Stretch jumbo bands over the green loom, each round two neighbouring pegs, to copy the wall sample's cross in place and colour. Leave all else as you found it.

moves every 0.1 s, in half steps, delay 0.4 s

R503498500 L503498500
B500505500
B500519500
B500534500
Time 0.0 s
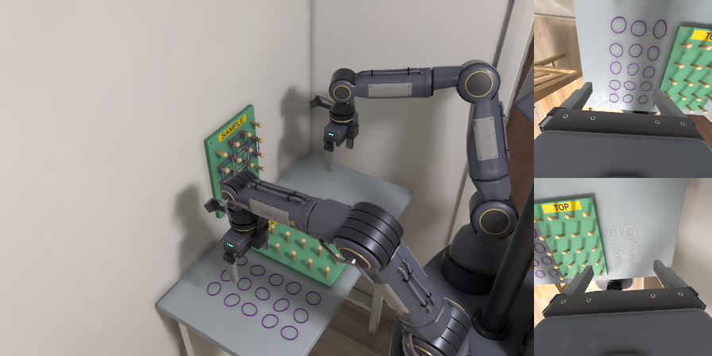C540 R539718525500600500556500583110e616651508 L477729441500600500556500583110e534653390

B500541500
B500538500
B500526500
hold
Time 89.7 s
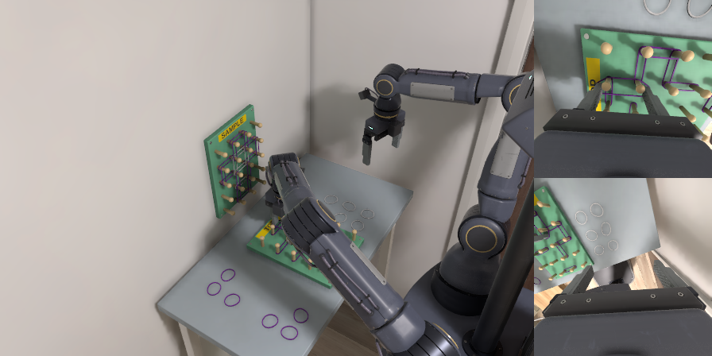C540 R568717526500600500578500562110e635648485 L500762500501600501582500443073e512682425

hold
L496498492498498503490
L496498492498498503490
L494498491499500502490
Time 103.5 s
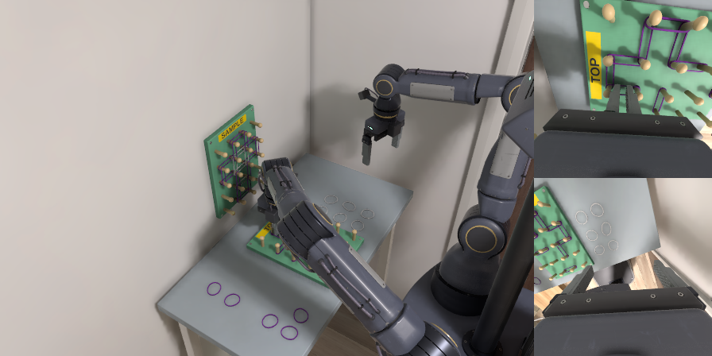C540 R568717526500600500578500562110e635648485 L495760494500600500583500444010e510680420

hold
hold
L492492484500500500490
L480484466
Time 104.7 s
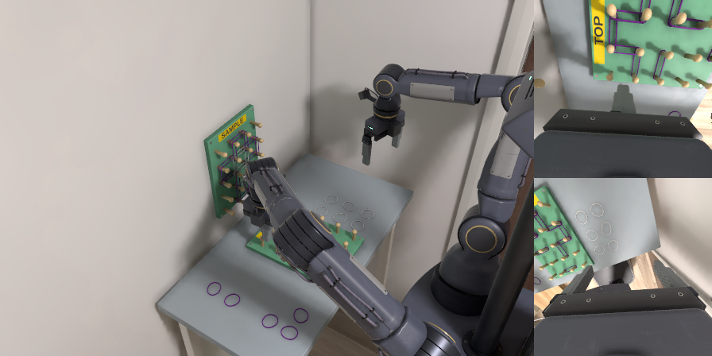C540 R568717526500600500578500562110e635648485 L484750477500600500583500444000e508672407

L447530416
L455544426
L468550448
L486542478
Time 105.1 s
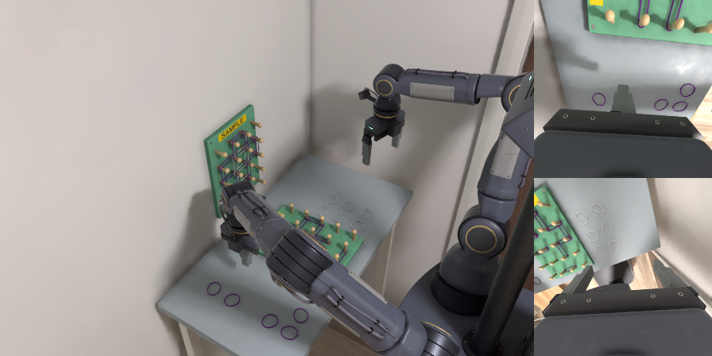C540 R568717526500600500578500562110e635648485 L471751457500600500583500444000e505669391

L497524493
hold
hold
hold
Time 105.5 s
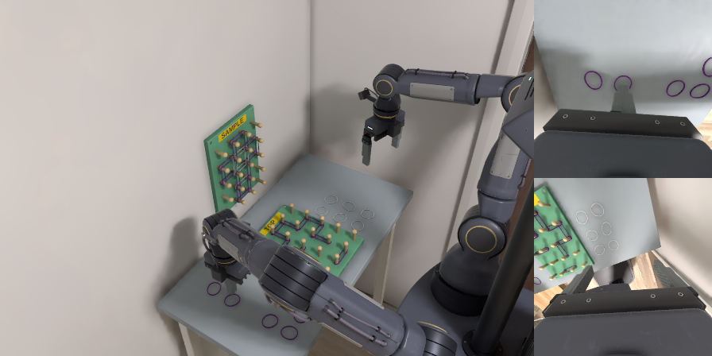C540 R568717525500600500578500562110e635648485 L463760444500600500583500444000e502671383

hold
hold
L502498501
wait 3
L502512497
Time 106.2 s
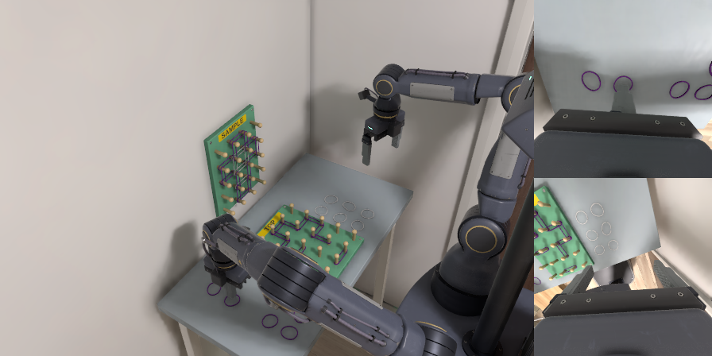C540 R568717525500600500578500562110e635648485 L463762443500600500583500444000e501672383

L501524496
L501526496
L500518497
L501510498
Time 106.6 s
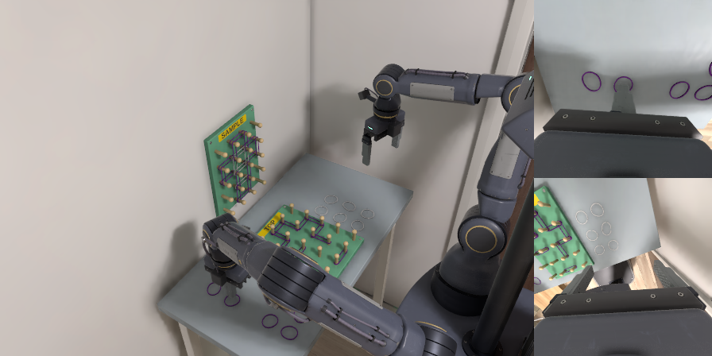C540 R568717526500600500578500562110e635648485 L463763444500600500583500444000e501672383

L501506498502500501532
hold
hold
L504504498
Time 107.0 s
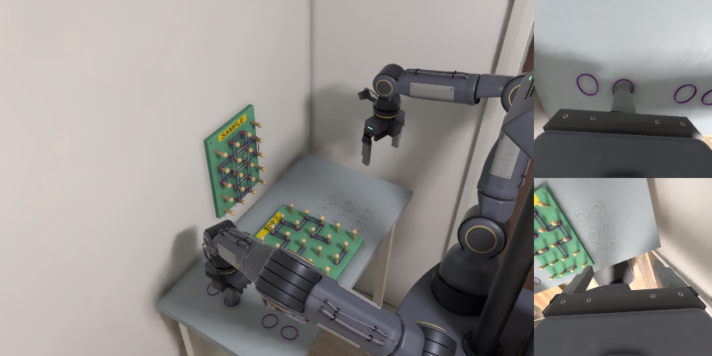C540 R568717526500600500578500562110e635648485 L462768443500600500583500444000e500673384

hold
hold
L505500496
L505488496
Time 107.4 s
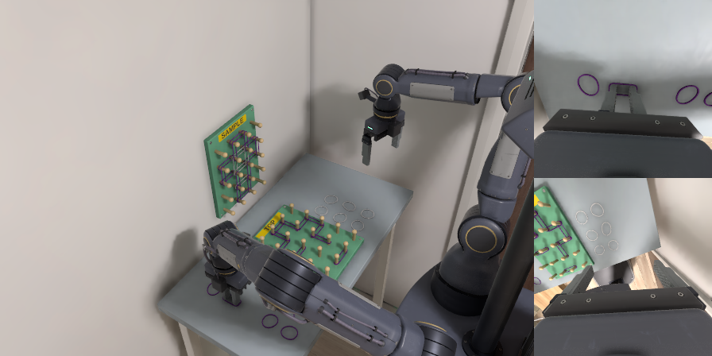C540 R568717526500600500578500562110e635648485 L462768443499600500583501444029e500673384

L506468499
L510438507
L520420517500500500540
L539428535500500500540
L557450551500500500540
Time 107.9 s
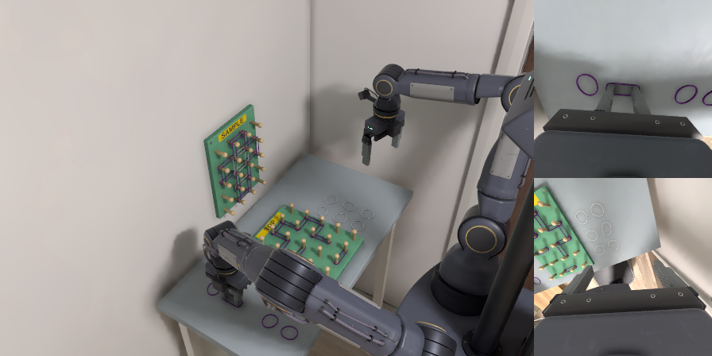C540 R568717525500600500578500562110e635648485 L463766443500600500583500444031e501672383

L571472563500502500540
L576488566
L577498565
L577500565e506504543
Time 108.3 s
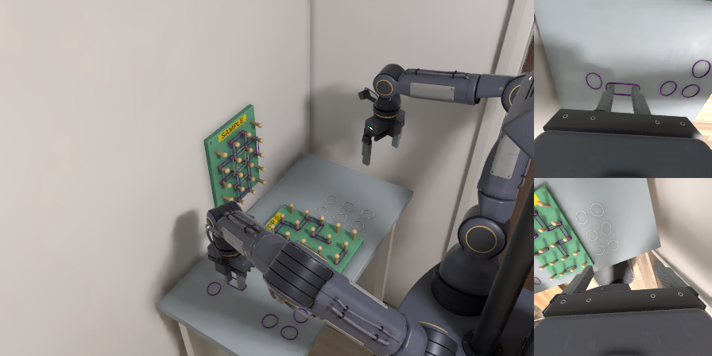C540 R568717525500600500578500562110e635648485 L467753447500600500583501444036e505668383

L575500563
L572504561
L552510544
L530514526
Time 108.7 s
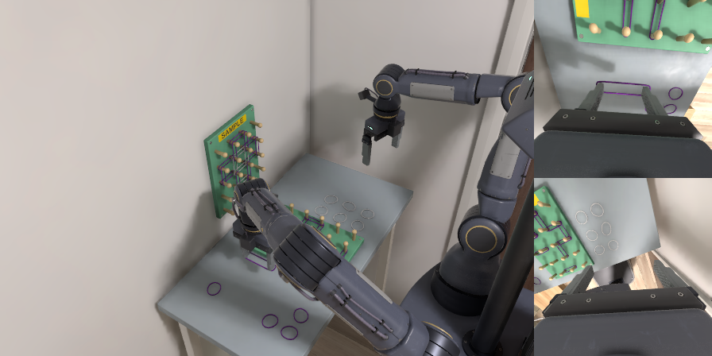C540 R568717526500600500578500562110e635648485 L483749461500600500583500444073e509665391

L513510509
L504504501
hold
hold
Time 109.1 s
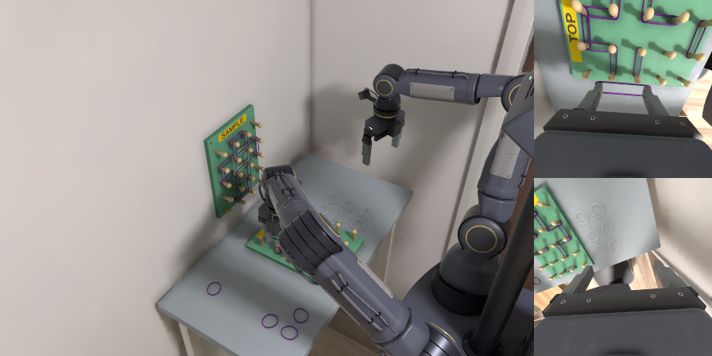C540 R568717526500600500578500562110e635648485 L497751474499600500583500444073e510667400

hold
hold
hold
L500498497
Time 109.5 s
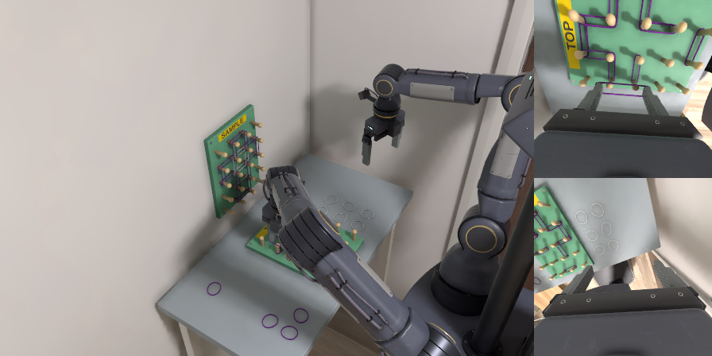C540 R568717526500600500578500562110e635648485 L498752475500600500583500444073e511667402

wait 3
L501510498
L501520498
L501530498498498499500
L501534498
L500534497500500500500
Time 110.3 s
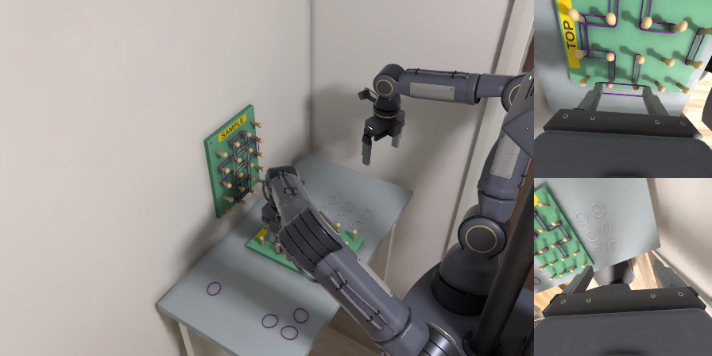C540 R568717526500600500578500562110e635648485 L498752475500600500583501444073e510667402

L499526494
L492514484
L484502474
L484498474
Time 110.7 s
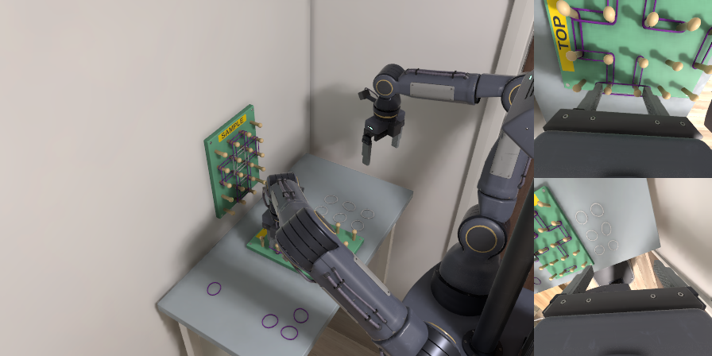C540 R568717526500600500578500562110e635648485 L498759475500600499583499444073e509669404

L488498479
L490498486
L492498487499500502490
L493498490499500502490
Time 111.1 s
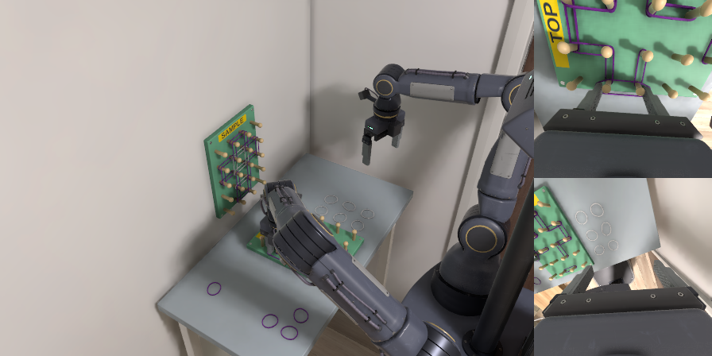C540 R568717526500600500578500562110e635648485 L496762472500600500583500444073e508670402

L493498490499498502490
hold
hold
L496500492497500500490
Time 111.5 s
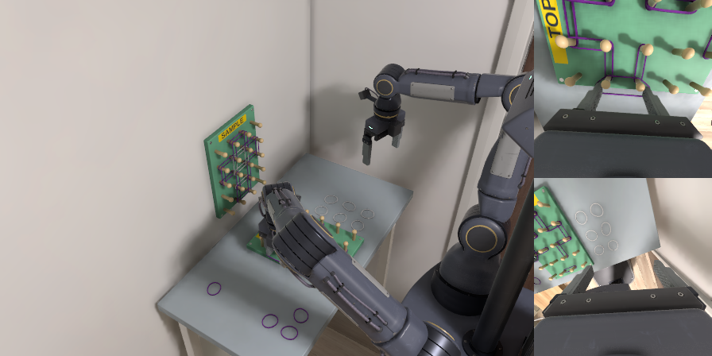C540 R568717526500600500578500562110e635648485 L496762471501600501582500443073e508669401

L496500492497500500490
L496500492497500500490
L496498492498500503490
L497498493499500502490
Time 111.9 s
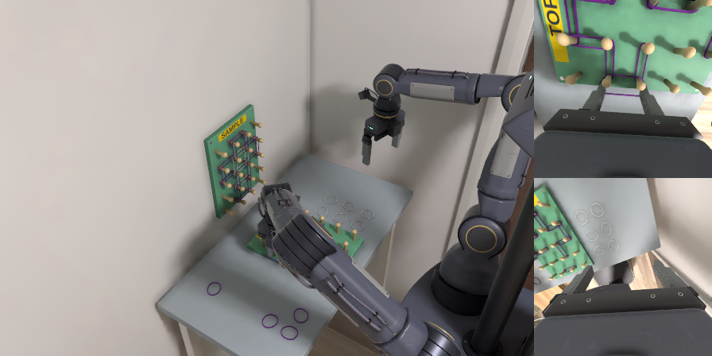C540 R568717526500600500578500562110e635648485 L495762471501600501583500444052e508669400

L497498493499500502490
L497500493497500500490
L497500493497500500490
L497500493499498502490
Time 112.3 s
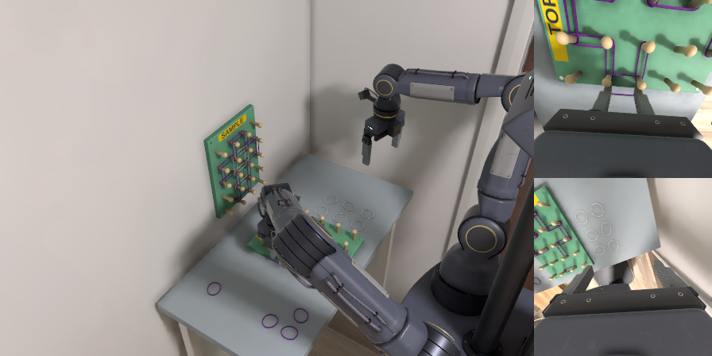C540 R568717526500600500578500562110e635648485 L495762470500600501583500444030e508669400

hold
hold
L501498498
L505496506
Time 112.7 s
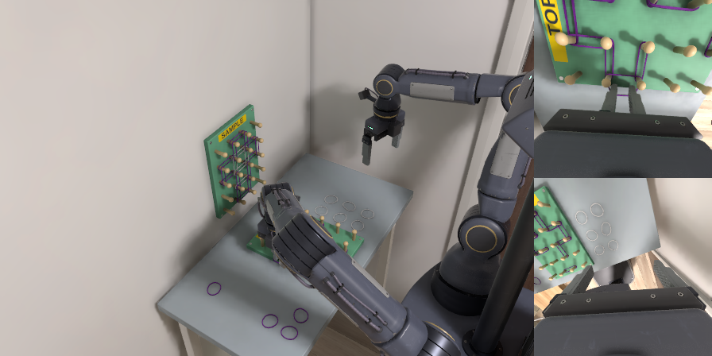C540 R568717526500600500578500562110e635648485 L495762470501600500583500444013e507669400

L511494513
L514492518500500500504
L517492522
L518492523
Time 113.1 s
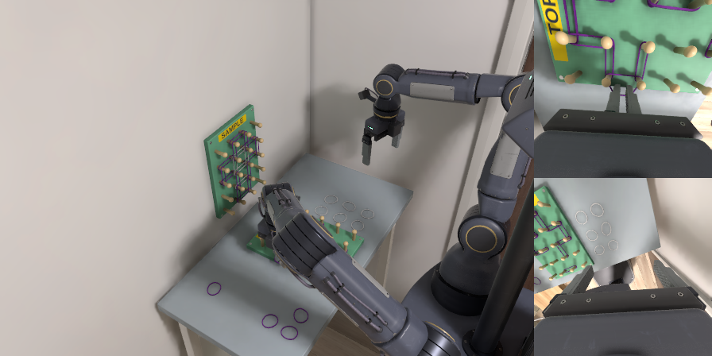C540 R568717526500600500578500562110e635648485 L495762471500600500583500444010e508669400

L515478520500500500496
L511450513
L505446506500500500497
L504470501
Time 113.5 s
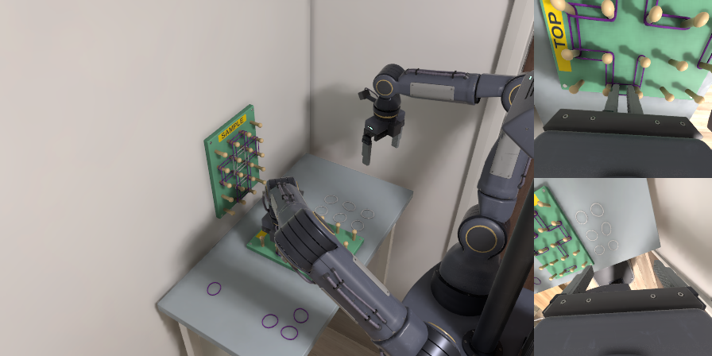C540 R568717526500600500578500562110e635648485 L498761475500600500583500444014e509670404

hold
hold
hold
hold
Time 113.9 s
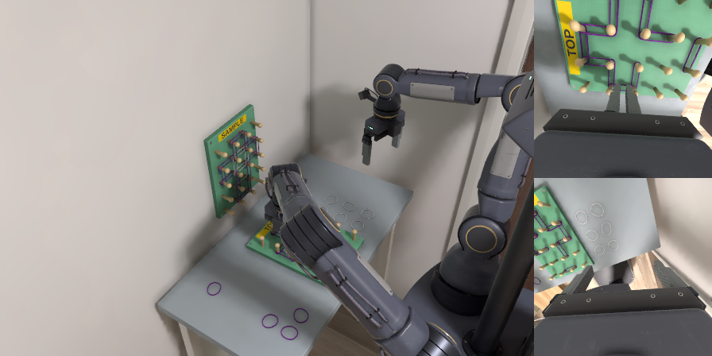C540 R568717526500600500578500562110e635648485 L500752478500600500583500444010e511668404

hold
L496492488500500500489
L494484471
L488486445
L481492420
L477498405
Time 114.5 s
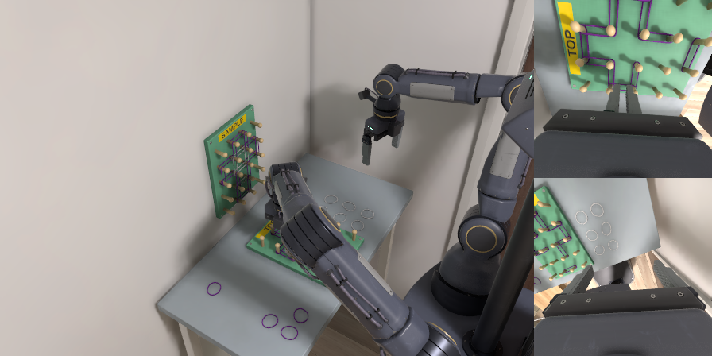C540 R568717526500600500578500562110e635648485 L500752478500600500583500444011e511668404

L478498403
L478500406
L478502403
L477510405
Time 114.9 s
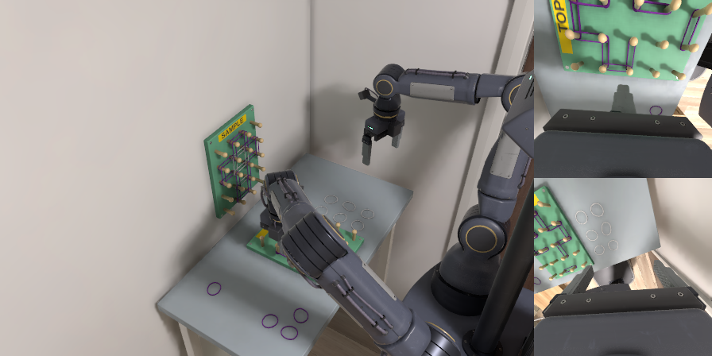C540 R568717526500600500578500562110e635648485 L497750465500600500583500444000e512664395

L477518408
L480534417
L485546431
L490546459
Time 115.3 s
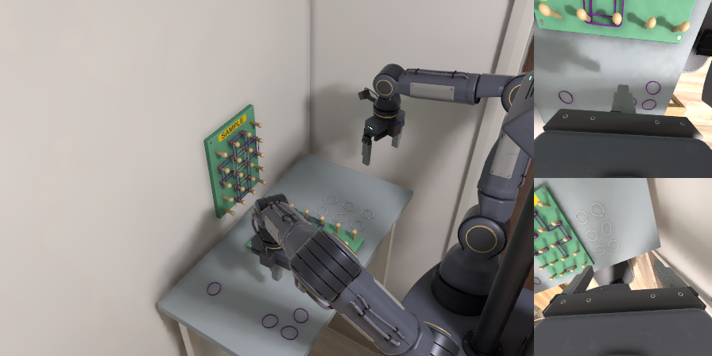C540 R568717526500600500578500562110e635648485 L492750444500600500583500444000e515658379

L496536482
L501520496
hold
hold
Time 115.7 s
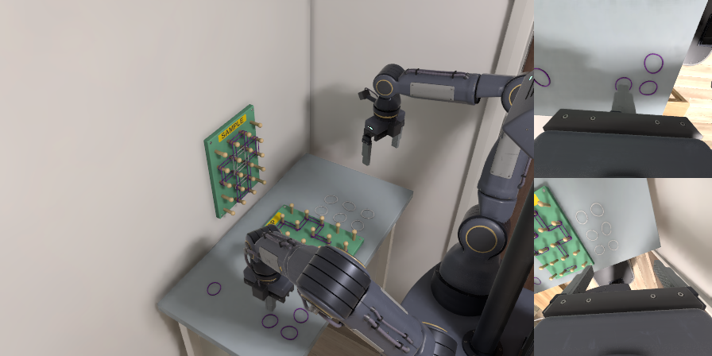C540 R568717525500600500578500562110e635648485 L488759428500600500583500444000e518657370

L501498498
L501500498
L500512497
L498522496
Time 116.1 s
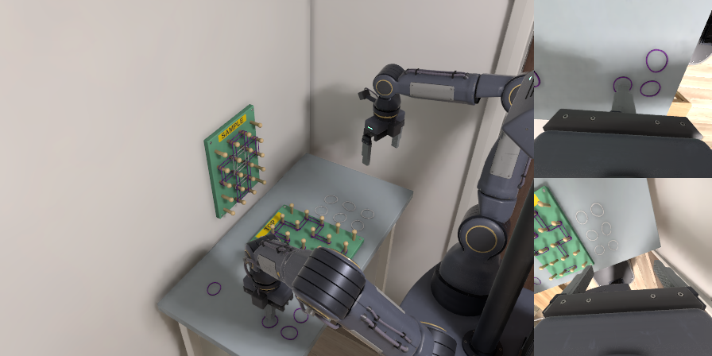C540 R568717525500600500578500562110e635648485 L488762427500600500583500444000e516658370

L498524496
L501518498
L501512498
L501506498499500502532e492506497
Le495506497
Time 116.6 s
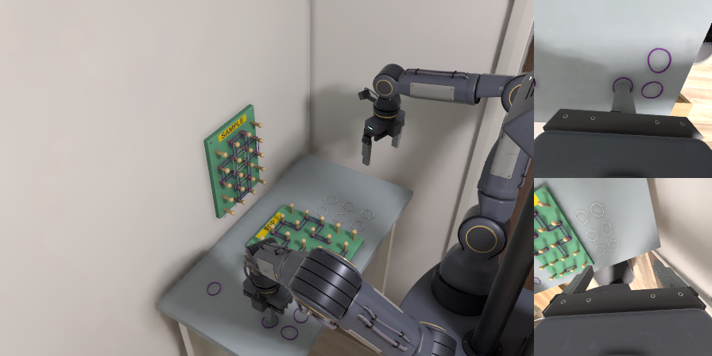C540 R568717526500600500578500562110e635648485 L487766426500600500583500444000e514659371

hold
hold
hold
L496504502502500501500
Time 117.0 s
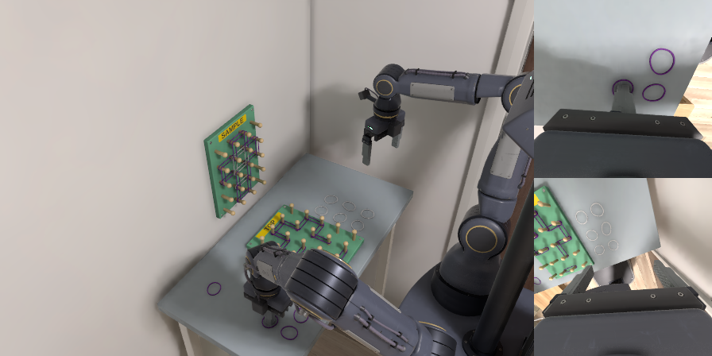C540 R568717525500600500578500562110e635648485 L487768426500600500583500444000e513660371

L500500500
L500486500
L502466501
L509438509
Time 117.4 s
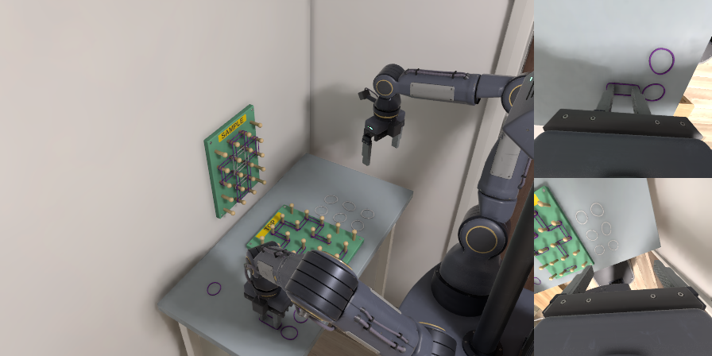C540 R568717525500600500578500562110e635648485 L487768426500600500583500444031e513660371

L514420522500500500540
L528428547500500500540
L540452568500500500540
L548474581500500500540
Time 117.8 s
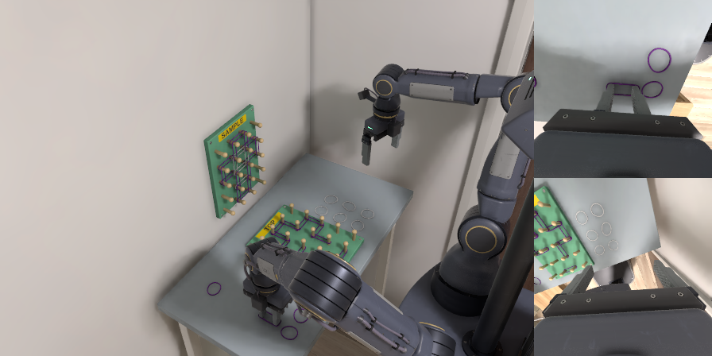C540 R568717526500600500578500562110e635648485 L487763427500600500583500444031e515659370

L550490585500500500536
L551498588
L551498588
L551498588
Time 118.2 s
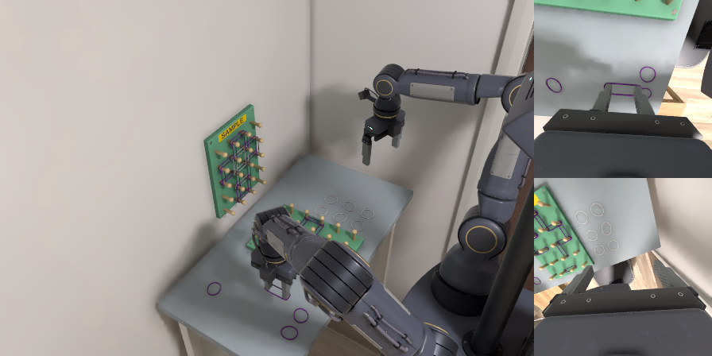C540 R568717526500600500578500562110e635648485 L494750438500600500583500444047e519656371

L551500588
L552502586
L546504580
L534510556
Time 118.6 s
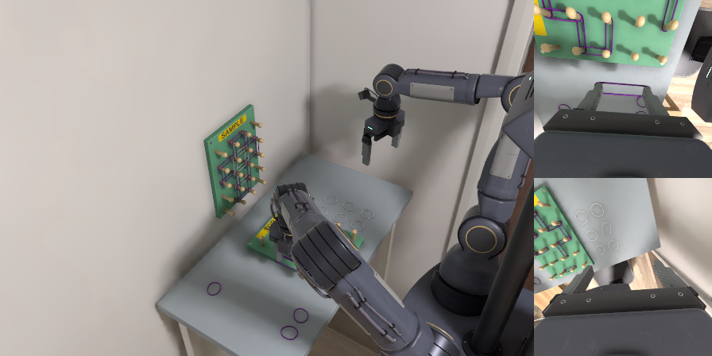C540 R568717526500600500578500562110e635648485 L504749457500600500583500444073e516659385

L520516534
L510512514
hold
hold
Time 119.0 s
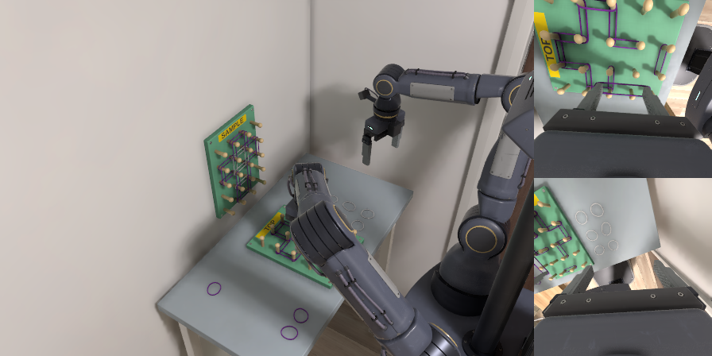C540 R568717526500600500578500562110e635648485 L515750475500600499583500444073e516663401

hold
L500508497
L500520497
L500530497
L501534498
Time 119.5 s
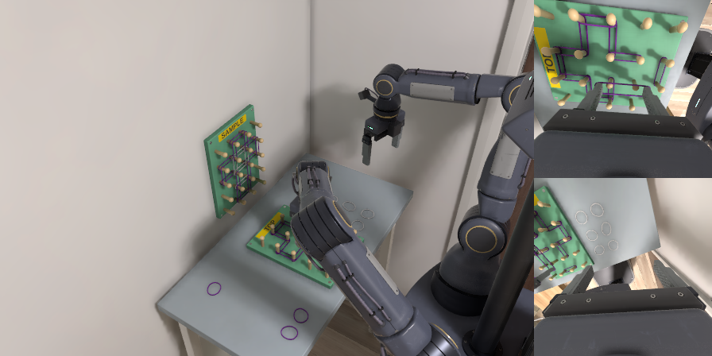C540 R568717526500600500578500562110e635648485 L516752478500600500583500444073e516664406

L501532496
L499526494
L490514486
L484504474
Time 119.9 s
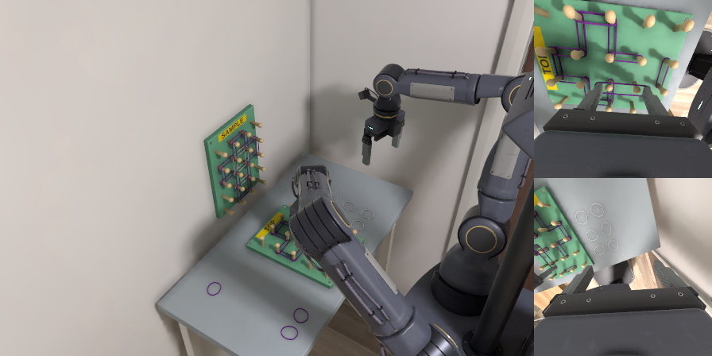C540 R568717526500600500578500562110e635648485 L516756478500600500583500444073e515666407

L484498474
L488498479
L492498484
L492498487497500500490
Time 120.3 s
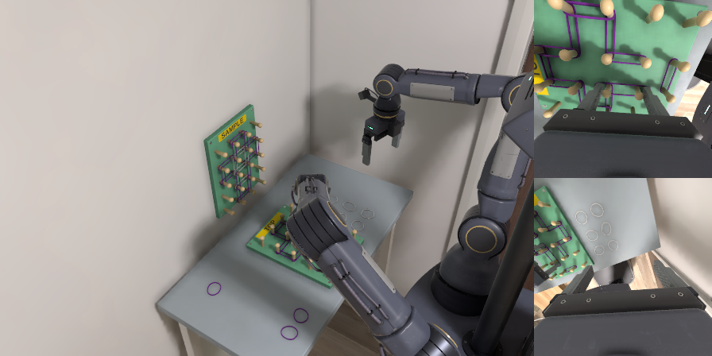C540 R568717526500600500578500562110e635648485 L515762477500600500583500444073e514667406

L494500488497500500490
L493500490497500500490
hold
L495498489499500502490
